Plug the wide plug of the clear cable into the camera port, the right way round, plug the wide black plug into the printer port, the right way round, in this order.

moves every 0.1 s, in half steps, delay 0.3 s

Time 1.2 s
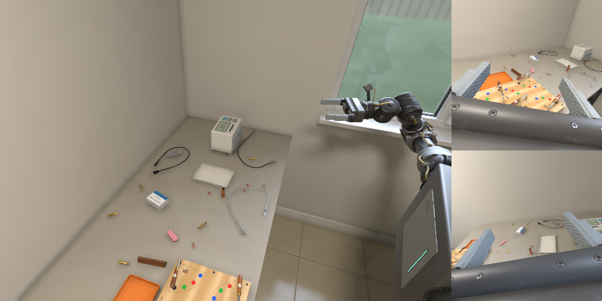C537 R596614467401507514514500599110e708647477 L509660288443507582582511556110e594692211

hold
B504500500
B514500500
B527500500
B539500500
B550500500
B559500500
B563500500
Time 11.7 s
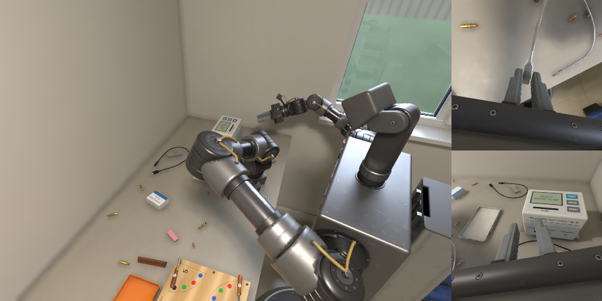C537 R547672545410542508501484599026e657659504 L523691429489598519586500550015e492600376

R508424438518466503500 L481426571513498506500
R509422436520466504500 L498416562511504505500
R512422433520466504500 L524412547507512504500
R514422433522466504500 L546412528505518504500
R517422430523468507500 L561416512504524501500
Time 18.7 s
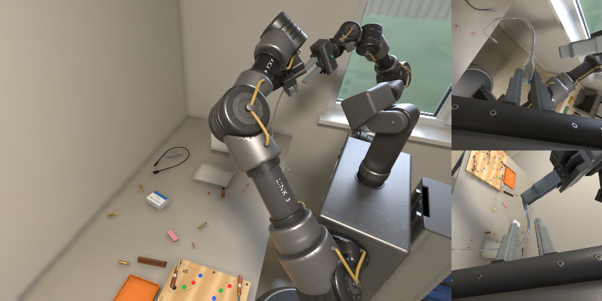C537 R566581459429551452446416491026e668591495 L557588446546577544584446506015e507563360

hold
hold
hold
hold
hold
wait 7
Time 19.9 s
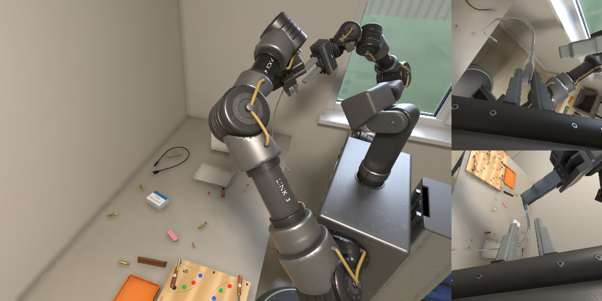C537 R566581459429551452446416491026e668591495 L557588446546577544584446506015e507563360

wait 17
R499500498
R492504493
R485510487499500502500
R475518480
R468522474498502501500
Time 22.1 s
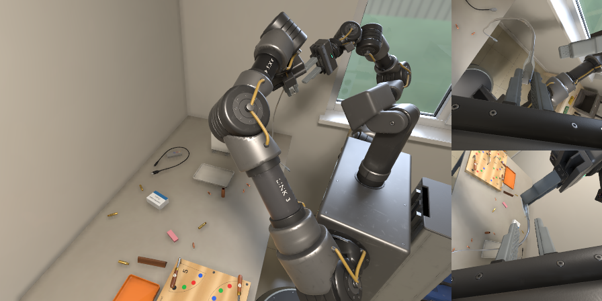C537 R566581458429551452446416491026e668591495 L557588446546577544584446506015e507563360

R466524473
R470520476
R476516482
R485512487
R492506493
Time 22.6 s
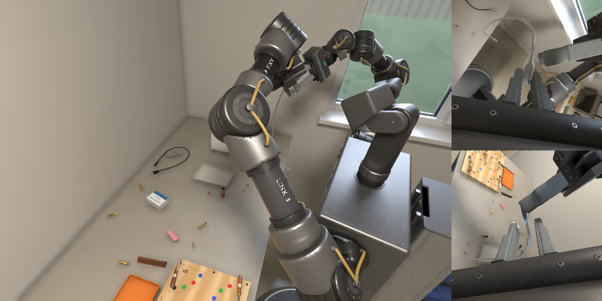C537 R559586453428550452446416493026e666590495 L557588446546577544584446506015e507563360

hold
hold
R500500500500500500474
hold
hold
hold
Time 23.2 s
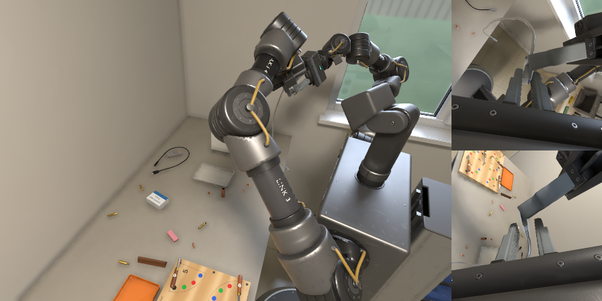C537 R556588451428550452447416493026e664587495 L557588446546577544584446506015e507563360

hold
hold
hold
hold
hold
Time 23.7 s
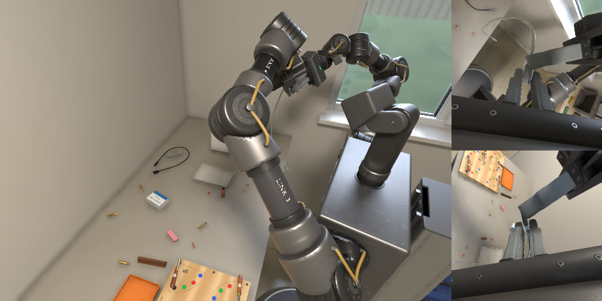C537 R556588451428550452447416493010e664588495 L557588446546577544584446506015e507563360

L501500498500500500515
hold
hold
L500500500
L497496497
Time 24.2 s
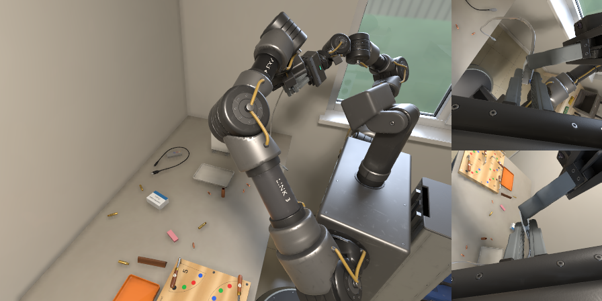C537 R556588451428550452447416493010e664587495 L557588446546577544584446507021e507563360

L489480488
L474466475
L455462455
L439474438500498500500
L433512432501496498500
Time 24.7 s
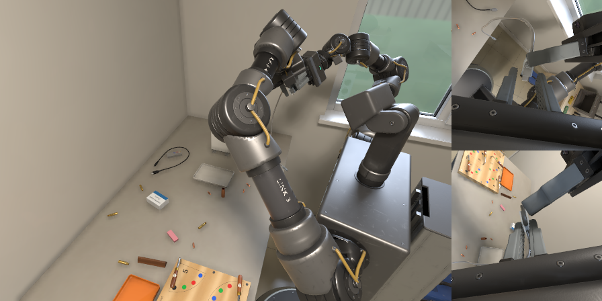C537 R556588451428550452447416493010e664588495 L556586445546577544584446506030e507562359

R499500504500502500500 L432552434
R503502524499508498500 L437574439498496499500
R512502552495514496500 L442580443498494499500
R523502582491522495500 L448582445
R528504600492528493500e516538509 L450582445500496500500
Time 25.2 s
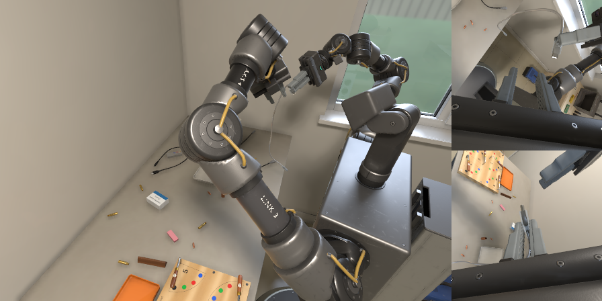C537 R556588451427550453446416494010e664588495 L540589429546576545583445508030e493565346

R529506611490532491500e513532506 L448582445498496499500
R529506613491532489500e512520502 L444582442498494499500
R527506612490532491500 L444582442
R529506613490534491500 L446582442500496500500
R531506612490534491500 L448582445498496499500e468560428
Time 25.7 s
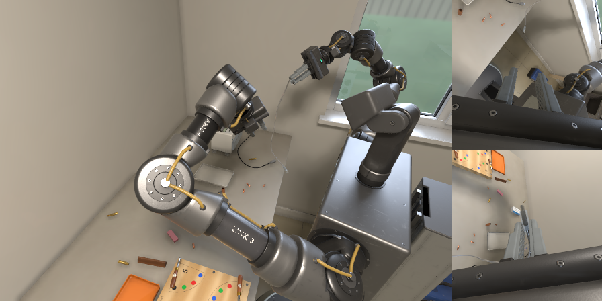C537 R562589475421550465443419513010e668597497 L526610415544576547582445512030e473583331

R532504614491534489500 L446584444498494499500
R531506612491532489500 L446582442
R531506612492532491500e509464478 L444582442500496500500
R531506614492534491500e509454471 L444582443500494500500
R532506614490536491500e500448473 L446582444498494499500
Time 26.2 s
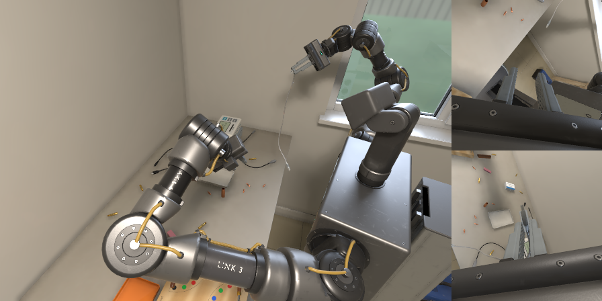C537 R570591504418554483444426537010e670598496 L512632400542576549581444516030e463600313

R533514612488536490500 L446582442498494501500
R530526609488534490500 L446580444
R525548597487534488500 L450576450500496500500
R520568579485534487500 L457566456500496500500
R514590557483532488500 L465552464500496500500
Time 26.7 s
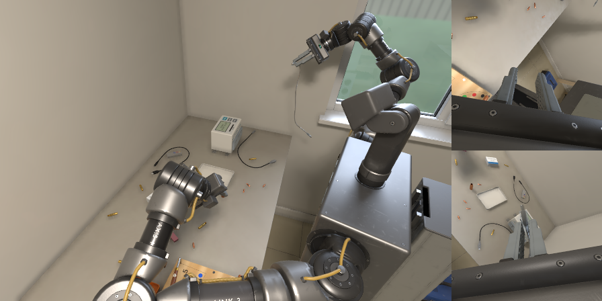C537 R578594533420560500452435560010e670587491 L498653385540577551581445520030e461616293

R509604534483528488500 L476536476
R503614518483524488500e511554520 L489518488498498499500
R500614508482522490500 L497506497
R499612504482520490500 L500500500
R499612504482520490500
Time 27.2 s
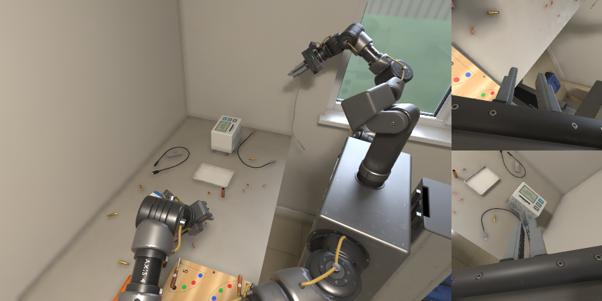C537 R582615548428569511465450580010e668592495 L489667376539576552580444522030e464626279

R499614504483520488500e500546515
R499612502483520488500e499536510
R500614500483520488500
R498612501482520490500
R495612503482520490500
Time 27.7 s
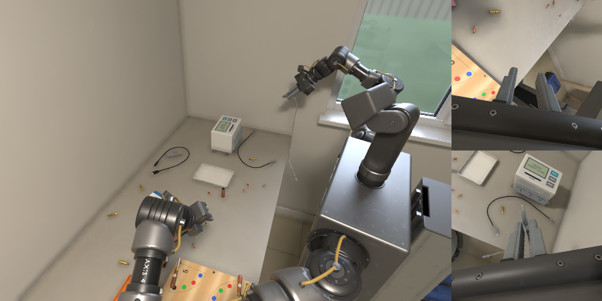C537 R582645550437577512477467592010e669607500 L488667376539577551580444523030e464627279

R491610502482520490500
R479608500484522491500
R466604500486522492500
R450598500488522492500e441602530
R436588497490522493500e430602525
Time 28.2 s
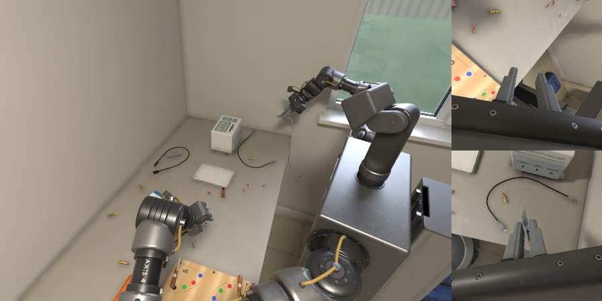C537 R580674550446583509493484598010e666618504 L488667376539577551580444523030e464627279

R422578495492522493500e416592523
R416570496493520494500e413572518
R410566494493520496500e410556515
R409564496495520496500e412546509
R411564498495520496500e411540505
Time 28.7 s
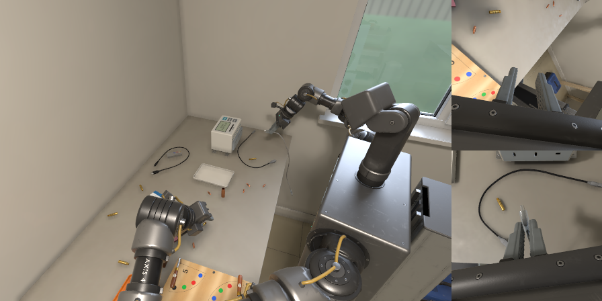C537 R565698550453588510512495599010e650642511 L488667376539577551580444523030e464627279

R410562500495518496500e406536501
R415554504497516497500
R425544507499512498500
R440528511
R459516513
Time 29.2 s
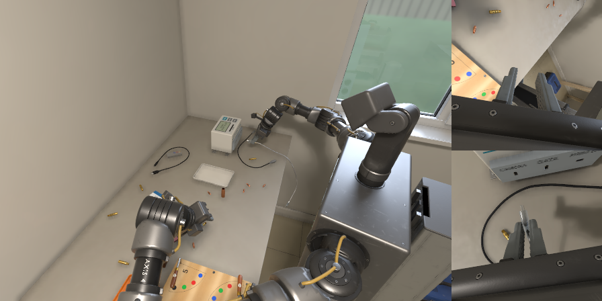C537 R539717550459590513529500596010e621656513 L488668376539577551580444523030e464627279

R479506508
hold
hold
R502498501
hold
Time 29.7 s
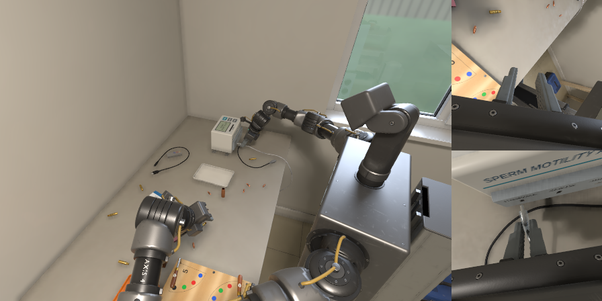C537 R529721552460590514532500595010e610658512 L488667376539577551580444523030e464627279

hold
hold
hold
hold
hold
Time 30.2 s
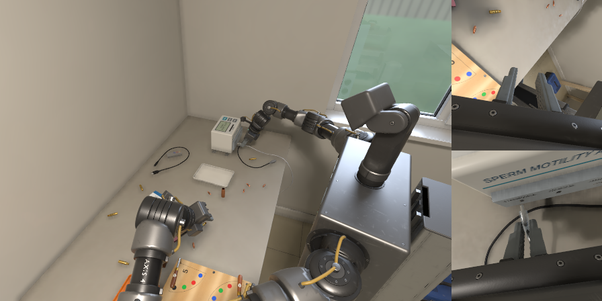C537 R529721552459590514532500595010e610658512 L488667376539577551580444523030e464627279

hold
hold
hold
hold
hold
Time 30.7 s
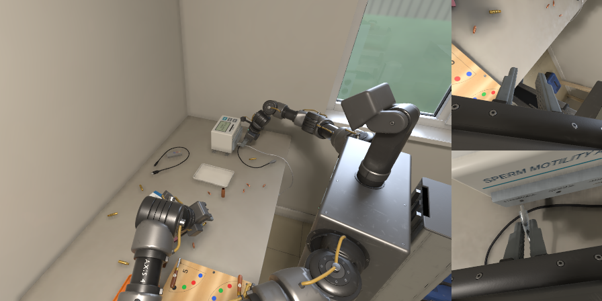C537 R530721552459590514532500595010e610658512 L488667376539577551580444523030e464627279

hold
hold
hold
hold
hold
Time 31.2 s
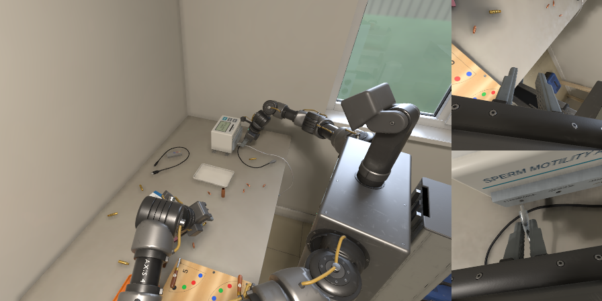C537 R530721552459590514532500595010e610658512 L488667376539577551580444523030e464627279

hold
hold
hold
hold
hold
R498502501498500499500
